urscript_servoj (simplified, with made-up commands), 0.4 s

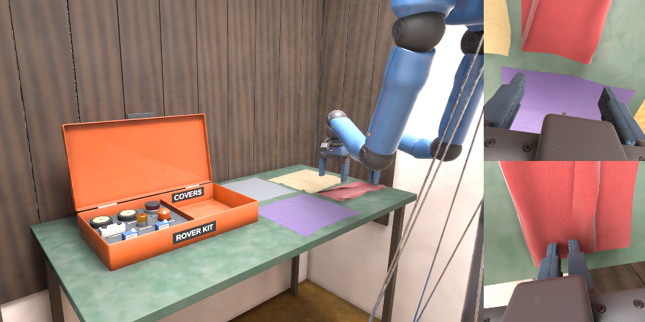R joints 15 4 94 0 -98 -105, 454 -315 28, 1 0 -100, 100 0 1, 13. L joints -31 15 93 0 -108 -59, 462 -17 102, 1 -1 -100, -100 0 -1, 94. Torso joints 735. Base. Camera -348 1118 492, 75 -62 -24, -63 -77 1
right: servoj([0.2610, 0.0765, 1.6461, 0.0022, -1.7115, -1.8325])
right: rq_move(219)
left: servoj([-0.5460, 0.2702, 1.6237, 0.0019, -1.8854, -1.0240])
left: rq_move(0)
set_torso([0.735])
set_base([0.000, 0.000, 0.0000])

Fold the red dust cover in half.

right: servoj([0.2611, 0.0758, 1.6319, 0.0021, -1.6957, -1.8326])
set_base([0.000, 0.000, 0.0001])
